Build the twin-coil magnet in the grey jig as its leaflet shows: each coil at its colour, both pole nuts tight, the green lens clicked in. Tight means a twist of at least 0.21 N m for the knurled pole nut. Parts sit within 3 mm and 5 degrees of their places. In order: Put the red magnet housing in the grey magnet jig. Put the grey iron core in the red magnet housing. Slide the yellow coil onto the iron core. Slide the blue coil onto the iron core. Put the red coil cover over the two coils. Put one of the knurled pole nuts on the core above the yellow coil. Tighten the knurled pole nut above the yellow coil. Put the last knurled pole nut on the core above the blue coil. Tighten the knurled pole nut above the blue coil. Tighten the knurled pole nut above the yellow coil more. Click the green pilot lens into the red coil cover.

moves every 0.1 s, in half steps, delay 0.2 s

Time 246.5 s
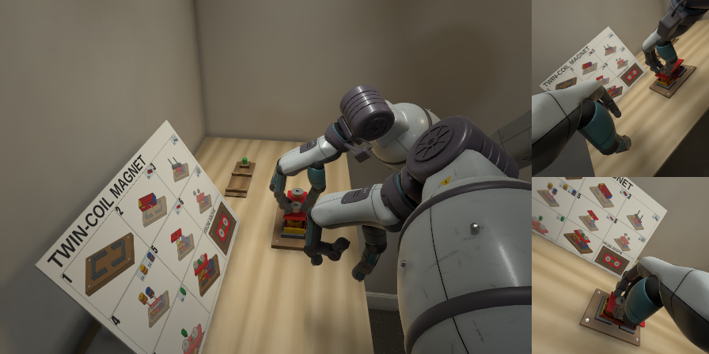C533 R519622410499600500402499519018t522540653i534576654m508580655e638619450 L531606351500600500590500457029t522476654i522408655m509446592e538558225

R501502503500476500500t494500499i500501500
R500502500500474500500t497500499i500501500m500501500
R500500500498476499500i500501500m500501500
R500500500497484501500t500496500i500505500m500505500
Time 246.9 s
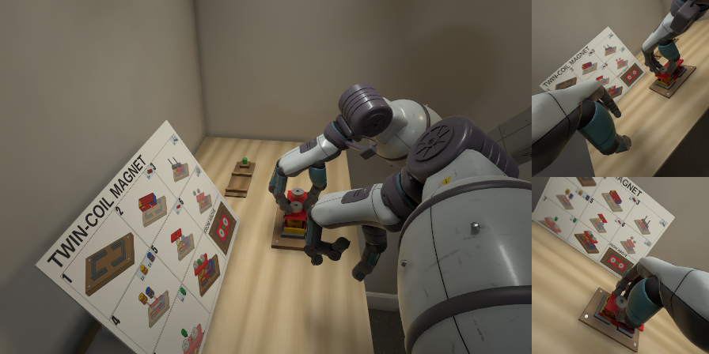C533 R519622411499600501400499503022t515537652i535579654m508582655e639617455 L531606351500600500590500457029t522476654i522408655m509446592e538558225

Rt503492501i500509501m501508500
R500500500500498500500t505492501i499507500m501505499
R498498499t505496501i499503501m501503500
R498492499m501499500
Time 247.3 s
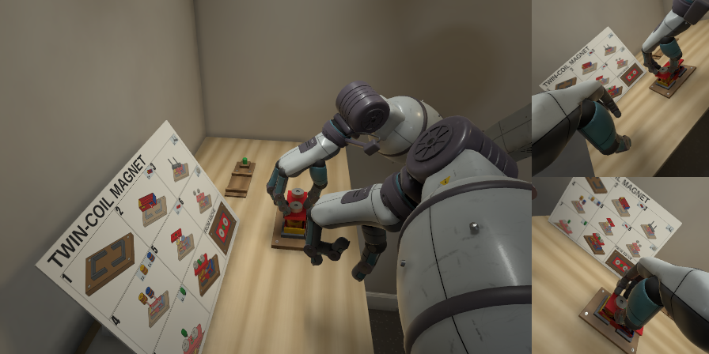C533 R519622411499600500400499496036t517531653i534586654m509588655e640615457 L531606351500600500590500457029t522476654i522408655m509446592e538558225

R500484500t502500500i500499500m500498500
R500474500
R500466500t501500500
R500464500
